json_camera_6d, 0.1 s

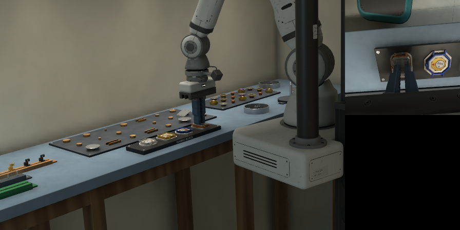R 81 14 1727, 6 97 24, -72 21 -66, 8. Camera 454, -6 -97 -23
{"arm": {"position": [0.081, 0.014, 1.727], "rotation": [0.694, 0.129, -0.709, -0.718, 0.208, -0.665], "gripper": 0.008}}

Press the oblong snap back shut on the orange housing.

{"arm": {"position": [0.081, 0.015, 1.727], "rotation": [0.694, 0.129, -0.709, -0.718, 0.208, -0.664], "gripper": 0.009}}
